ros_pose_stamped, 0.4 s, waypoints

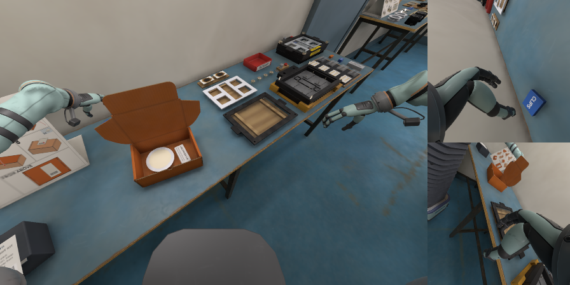R 517 -446 137, 2 9 -100, 19 98 9, 54, tips 13 6 104, 18 73 105, 3 72 105. L 618 478 123, 26 36 -90, -83 55 -2, 59, tips 13 -3 104, 18 -75 105, 4 -75 105. Base. Head 0 46. Camera 162 0 554, 56 0 -83, 0 -100 0
right_pose: {position: {x: 0.5171, y: -0.4456, z: 0.1367}, orientation: {x: 0.094, y: 0.995, z: 0.044, w: 0.004}}
right_gripper: {position: 0.0541}
right_thumb: {thumb_x: 0.0126, thumb_y: 0.0056, thumb_z: 0.1042}
right_index: {index_x: 0.0177, index_y: 0.0726, index_z: 0.1051}
right_middle: {middle_x: 0.0034, middle_y: 0.0721, middle_z: 0.1049}
left_pose: {position: {x: 0.6184, y: 0.4779, z: 0.1228}, orientation: {x: -0.463, y: 0.856, z: 0.100, w: 0.206}}
left_gripper: {position: 0.0589}
left_thumb: {thumb_x: 0.0131, thumb_y: -0.0034, thumb_z: 0.1041}
left_index: {index_x: 0.0178, index_y: -0.0752, index_z: 0.1049}
left_middle: {middle_x: 0.0036, middle_y: -0.0746, middle_z: 0.1049}
base: {forward: 0.0000, left: 0.0000, turn_left: 0.000}
head: {pan: 0.002, tilt: 0.799}

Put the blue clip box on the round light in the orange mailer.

right_pose: {position: {x: 0.5172, y: -0.4454, z: 0.1367}, orientation: {x: 0.094, y: 0.995, z: 0.044, w: 0.004}}
right_thumb: {thumb_x: 0.0126, thumb_y: 0.0052, thumb_z: 0.1045}
right_index: {index_x: 0.0178, index_y: 0.0728, index_z: 0.1051}
right_middle: {middle_x: 0.0034, middle_y: 0.0723, middle_z: 0.1050}
left_pose: {position: {x: 0.6332, y: 0.5103, z: 0.0671}, orientation: {x: -0.480, y: 0.838, z: 0.105, w: 0.237}}
left_gripper: {position: 0.0593}
left_thumb: {thumb_x: 0.0131, thumb_y: -0.0032, thumb_z: 0.1041}
left_index: {index_x: 0.0177, index_y: -0.0754, index_z: 0.1049}
left_middle: {middle_x: 0.0037, middle_y: -0.0750, middle_z: 0.1047}
